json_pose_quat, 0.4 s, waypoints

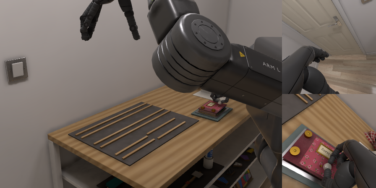R 42 -702 52, -4 7 -100, 85 -53 -7, 5, tips 18 32 107, 18 60 108, 6 45 63, -10 43 56, -22 42 51. L 465 81 531, 0 0 -100, -100 0 0, 96, tips 15 12 123, 21 -106 124, 4 -106 125, -13 -107 122, -28 -104 102. Base. Camera 331 787 646, 8 -93 -35, -100 -9 0
{"right": {"position": [0.042, -0.702, 0.052], "rotation": [0.039, -0.874, -0.484, 0.000], "gripper": 0.005, "thumb": [0.018, 0.032, 0.107], "index": [0.018, 0.060, 0.108], "middle": [0.006, 0.045, 0.063], "ring": [-0.010, 0.043, 0.056], "little": [-0.022, 0.042, 0.051]}, "left": {"position": [0.465, 0.081, 0.531], "rotation": [0.001, 0.707, -0.707, 0.000], "gripper": 0.096, "thumb": [0.015, 0.012, 0.123], "index": [0.021, -0.106, 0.124], "middle": [0.004, -0.106, 0.125], "ring": [-0.013, -0.107, 0.122], "little": [-0.028, -0.104, 0.102]}, "base": [0.000, 0.000, 0.000]}

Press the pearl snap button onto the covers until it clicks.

{"right": {"position": [0.043, -0.699, 0.051], "rotation": [0.039, -0.874, -0.484, 0.001], "gripper": 0.000, "thumb": [0.019, 0.037, 0.105], "index": [0.019, 0.056, 0.106], "ring": [-0.011, 0.043, 0.055], "little": [-0.021, 0.041, 0.052]}, "left": {"position": [0.465, 0.082, 0.531]}}
